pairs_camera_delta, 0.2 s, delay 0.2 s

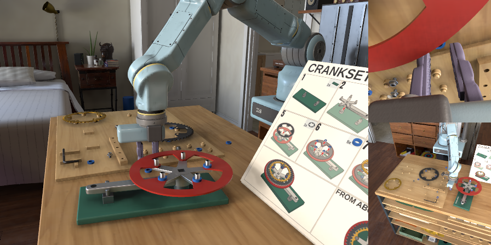R -75 88 735, -1 96 28, -97 7 -25, 22. Base. Camera 1156, 1 -96 -29

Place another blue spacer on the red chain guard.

position x=+0 y=+5 z=+1 rotation rx=+0.0 ry=-0.2 rz=+0.1 | base forward=+0 left=+0 turn_left=+0.0
